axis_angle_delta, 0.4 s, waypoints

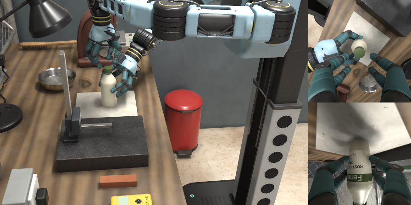R 511 -19 76, 60 49 -63, -64 77 -1, 41, tips 19 -30 131, 19 28 130, -19 30 130, -19 -32 131. L 528 -30 182, 0 0 -100, 84 54 0, 45, tips 18 30 131, 19 -30 131, -19 -30 131, -19 29 131. Camera 505 1110 724, -11 -84 -53, -99 12 2

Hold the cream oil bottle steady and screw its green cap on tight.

right position: 0.0 0.0 0.0; gripper: 5.3; thumb: 0.0 -0.6 0.0; index: 0.0 0.7 0.0; middle: 0.0 0.6 0.0; ring: 0.0 -0.7 0.0
left position: 0.0 0.0 0.0; gripper: 4.5; thumb: 0.0 0.0 0.0; middle: 0.0 0.0 0.0; ring: 0.0 0.0 0.0
